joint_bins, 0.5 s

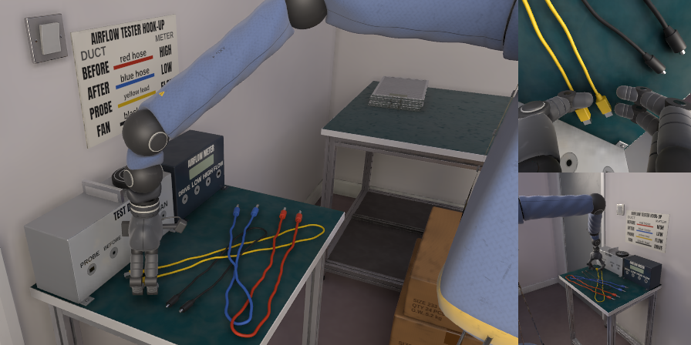R joints 94 -4 -126 79 -52 10 39, 766 191 8, 1 5 -100, -73 69 3, 34, tips 0 -29 158, 15 27 160, -15 27 160. Torso joints 760. Camera 17 696 685, 59 -69 -42, -76 -65 1

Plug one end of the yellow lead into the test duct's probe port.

125 127 127 126 129 127 127 57 128 128 128 128 128 128 128 128 128 128
